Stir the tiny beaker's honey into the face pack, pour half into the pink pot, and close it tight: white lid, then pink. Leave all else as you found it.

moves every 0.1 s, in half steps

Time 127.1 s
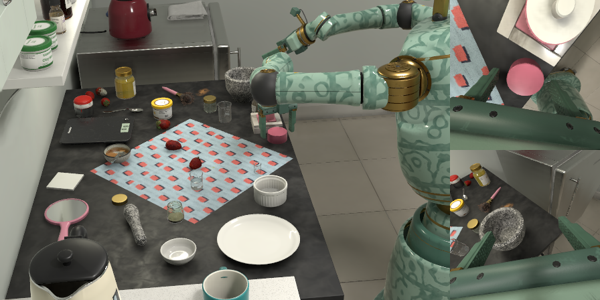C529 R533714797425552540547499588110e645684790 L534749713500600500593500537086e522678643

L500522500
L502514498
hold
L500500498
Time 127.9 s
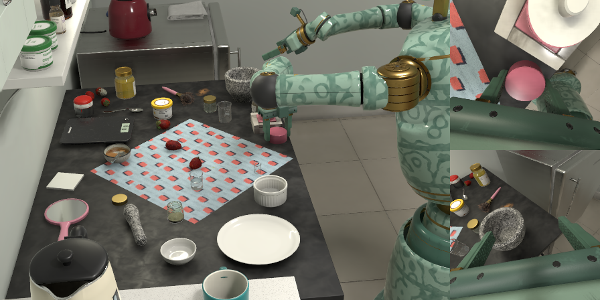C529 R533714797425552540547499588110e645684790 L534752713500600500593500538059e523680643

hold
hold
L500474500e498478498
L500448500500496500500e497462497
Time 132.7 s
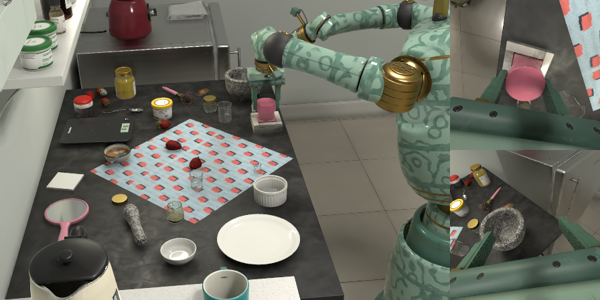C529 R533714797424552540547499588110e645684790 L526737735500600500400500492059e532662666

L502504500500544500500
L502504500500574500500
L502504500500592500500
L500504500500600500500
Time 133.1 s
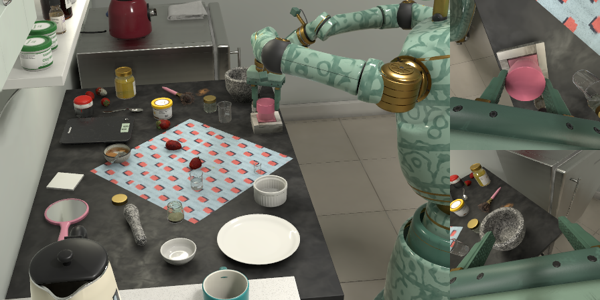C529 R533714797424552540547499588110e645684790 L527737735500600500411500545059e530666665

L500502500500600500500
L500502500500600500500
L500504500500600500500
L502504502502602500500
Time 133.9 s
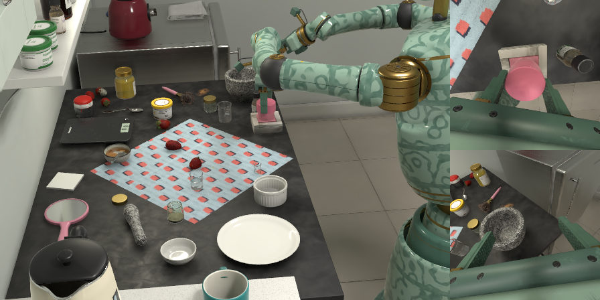C529 R533714797424552540547499588110e645684790 L527737735500600500536500593059e529677663

L502504502502602500500
L502502502502600500500
L501502504500602498500
L503502505500600498500
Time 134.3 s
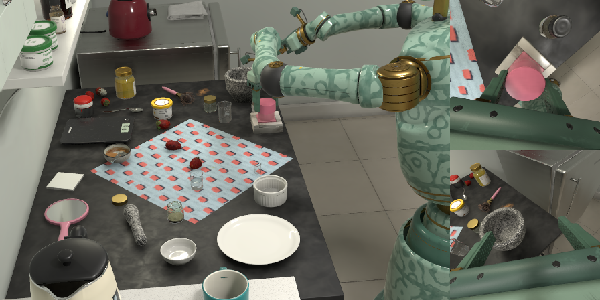C529 R533714797425552540547499588110e645684790 L526737735500600499589500546059e530681663

L503502503502602498500
L503504503504602499500
L503504503502578498500
L505502503502538498500
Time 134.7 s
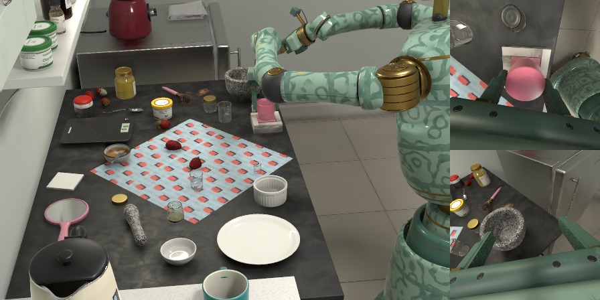C529 R533714797424552540547499588110e645684790 L526737735500600500599500486059e530686663

L505502503500512498500
hold
hold
L505502503502502498511
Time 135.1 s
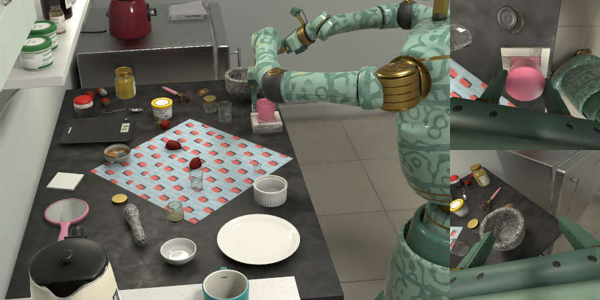C529 R533714797425552540547499588110e645684790 L526737735500600499599500485059e530686663

hold
L503502503
L500500500500500500500
L500498498500476500500
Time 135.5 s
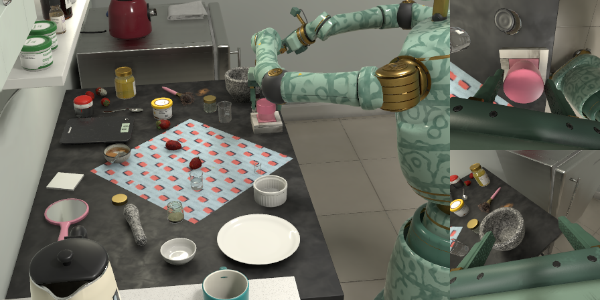C529 R533714797425552540547499588110e645684790 L527738735500600500599500486070e530686663

L502498500500432500500
L500498500500402500500
L500498500500392500500
L500498498500392500500
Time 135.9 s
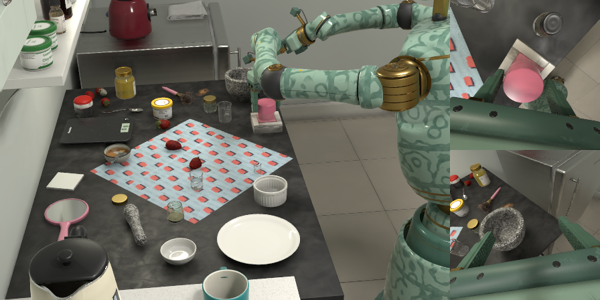C529 R533714797425552540547499588110e645684790 L527738736501600500585499553070e530683663

L500498498500390502500
L500498500500390502500
L500498500500390500500
L500498500500390500500
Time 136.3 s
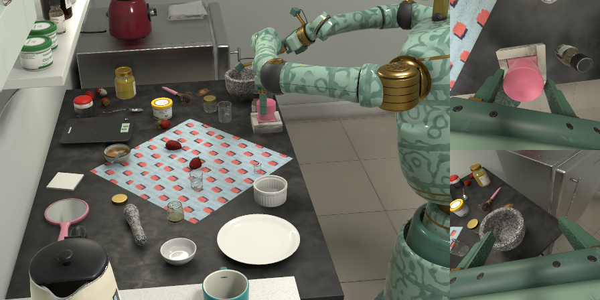C529 R533714797425552540547499588110e645684790 L527737736500600500520500598070e529679663

L500498498500392500500
L500498498500390500500
L500498498500392500500
L500498500500392500500
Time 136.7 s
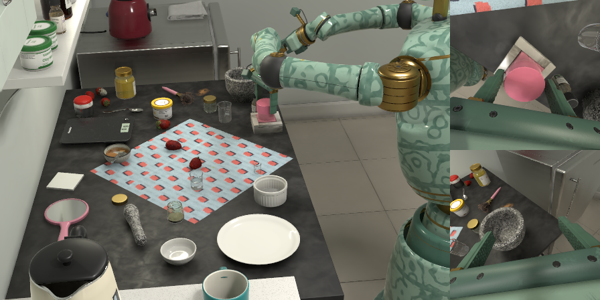C529 R533714797425552540547499588110e645684790 L526737735500600500442500582070e529675663

L502498500500392500500
L500498498500392500500
L500498498500392500500
L500500498500418500500
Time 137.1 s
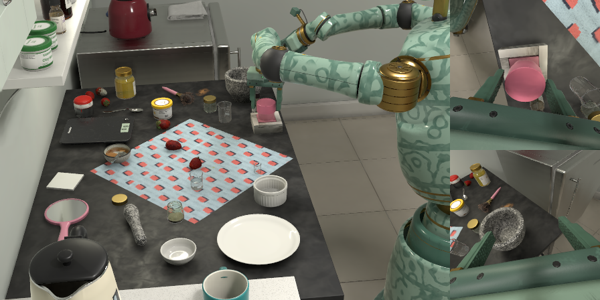C529 R533714797425552540547499588110e645684790 L526737735500600500402500518070e529671663

L502502500500458500500
L502502500500488500478
hold
L500500498
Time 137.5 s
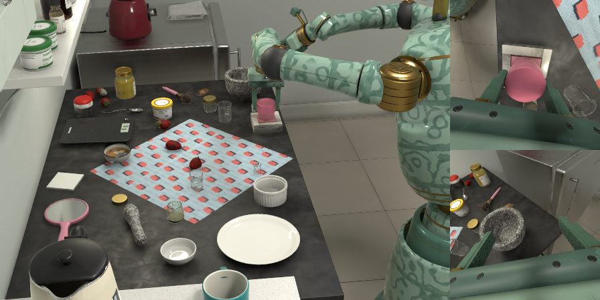C529 R533714797425552540547499588110e645684790 L526738735500600500400500507059e530670664

L500502498
L500504498
hold
hold
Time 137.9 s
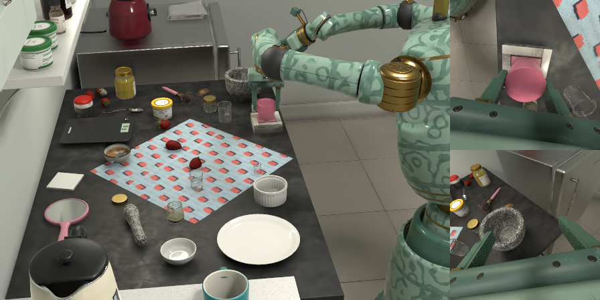C529 R533714797424552540547499588110e645684790 L526738735500600500400500507059e530670664

L500506498
L500506498500526500500
L500504498500568500500
L500504498500600500500
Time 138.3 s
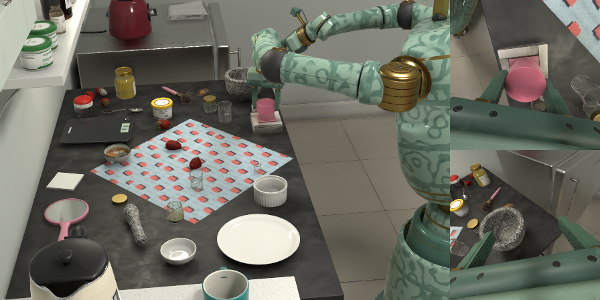C529 R533714797425552540547499588110e645684790 L527738735500600500407500537059e530672664

L500504498500610500500
L500504500500610500500
L500504500500610500500
L500504500500612500500
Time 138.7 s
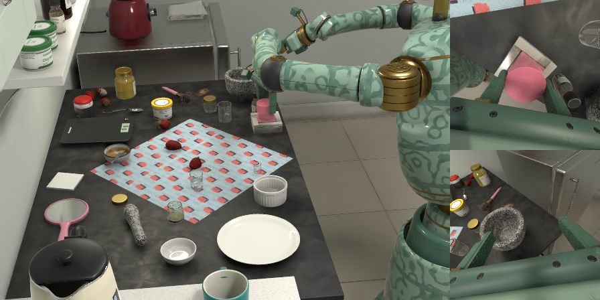C529 R533714796424552540547499588110e645684790 L527738735500600500463500593059e529677663

L500504500500610500500
L500504502500612500500
L500504502500612500500
L500504502502610498500
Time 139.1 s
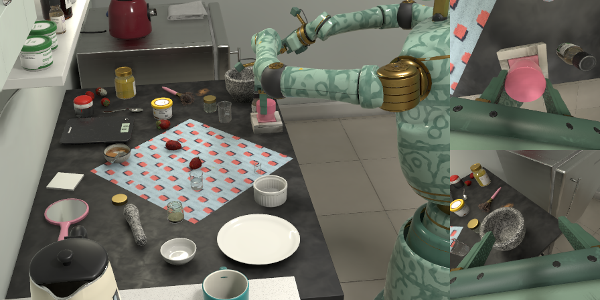C529 R533714796424552540547499588110e645684790 L527738735500600499541501591059e530682663

L500504502502610498500
L502502502502612500500
L501502504502612500500
L501502504502612498500
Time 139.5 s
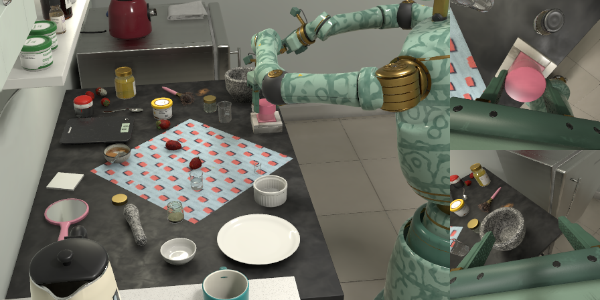C529 R533714796424552540547499588110e645684790 L526738735500600499594500533059e531687663

L503502503502610498500
L503502503502586498500
L503502503502546498500
hold
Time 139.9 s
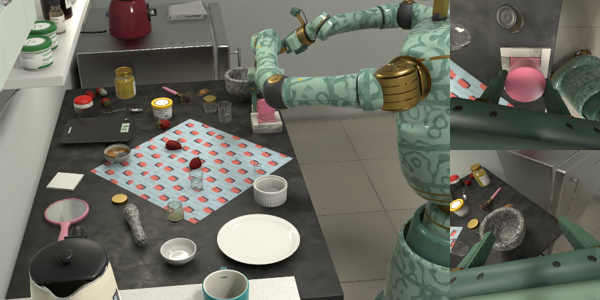C529 R533714797424552540547499588110e645684790 L526738735500600500599500484059e531691663

hold
L505502503500500500511
hold
hold
